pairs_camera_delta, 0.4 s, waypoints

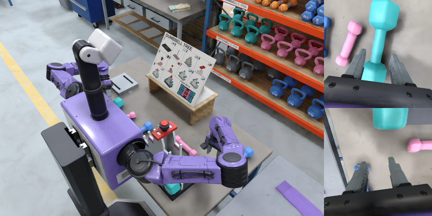R 256 225 1244, 1 72 70, -75 -45 48, 44. L -355 -60 1637, 12 98 18, -60 -7 80, 50. Base. Camera 1181, -1 -72 -70

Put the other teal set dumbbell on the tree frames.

R: position x=+0 y=+0 z=+0 | L: position x=+8 y=+69 z=+12 rotation rx=+0.1 ry=+0.0 rz=-0.1 | base forward=+0 left=+0 turn_left=+0.0
